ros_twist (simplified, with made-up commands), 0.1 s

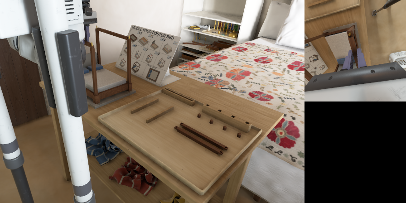R 552 219 301, 0 1 -100, -97 25 0, 13. Base. Camera -175 -510 571, 77 40 -49, 49 -87 5

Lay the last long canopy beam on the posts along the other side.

twist: {linear: {x: 0.000, y: -0.003, z: -0.008}, angular: {x: 0.00, y: 0.00, z: 0.00}}
gripper: {position: 0.006}
cmd_vel: {linear: {x: 0.000, y: 0.000}, angular: {z: 0.00}}
